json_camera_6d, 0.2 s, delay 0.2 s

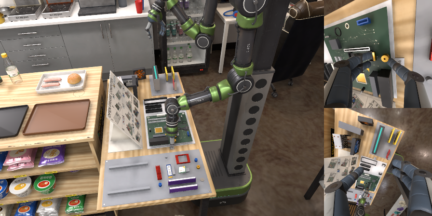R -37 -453 1535, 4 75 66, 86 -36 36, 65, tips 0 -42 145, 12 40 146, -12 40 146. L 64 161 1381, 10 47 88, -11 88 -46, 36, tips 0 30 147, 12 -23 146, -12 -23 147. Base. Camera 1068, -4 -75 -65
{"right": {"position": [-0.037, -0.453, 1.535], "rotation": [-0.505, -0.551, 0.664, 0.862, -0.358, 0.359], "gripper": 0.065, "thumb": [0.000, -0.042, 0.145], "index": [0.012, 0.040, 0.146], "middle": [-0.012, 0.040, 0.146]}, "left": {"position": [0.064, 0.161, 1.381], "rotation": [0.989, 0.048, -0.141, -0.108, 0.881, -0.460], "gripper": 0.036, "thumb": [0.000, 0.030, 0.147], "index": [0.012, -0.023, 0.146], "middle": [-0.012, -0.023, 0.147]}, "base": [0.000, 0.000, 0.000]}

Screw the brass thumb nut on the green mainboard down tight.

{"right": {"position": [-0.038, -0.454, 1.538], "rotation": [-0.505, -0.550, 0.665, 0.862, -0.358, 0.359], "gripper": 0.065, "thumb": [0.000, -0.042, 0.145], "index": [0.012, 0.041, 0.147], "middle": [-0.012, 0.041, 0.147]}, "left": {"position": [0.060, 0.172, 1.369], "rotation": [0.988, 0.065, -0.137, -0.120, 0.889, -0.443], "gripper": 0.016, "thumb": [0.000, 0.013, 0.142], "index": [0.012, -0.024, 0.146], "middle": [-0.012, -0.024, 0.147]}, "base": [0.000, -0.001, -0.002]}
